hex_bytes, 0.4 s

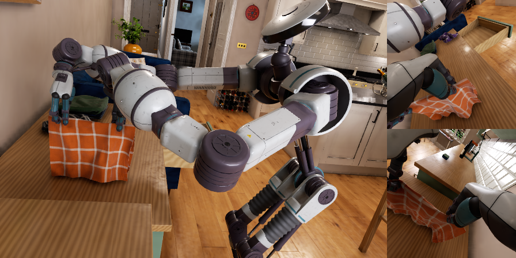R -405 396 958, -1 100 -5, 14 -5 -99, 0, tips 20 45 154, 31 61 155, 4 60 154. L -213 398 989, 1 100 -3, 17 -3 -99, 0, tips 21 -45 153, 31 -63 155, 4 -57 153. Base. Camera 1436, 5 35 93, 99 -15 0

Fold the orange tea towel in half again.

7F563C8BF724815809FFF8008008008008008008008008007FF6418BE7887FF803FFF800800800800800800800800800800800800
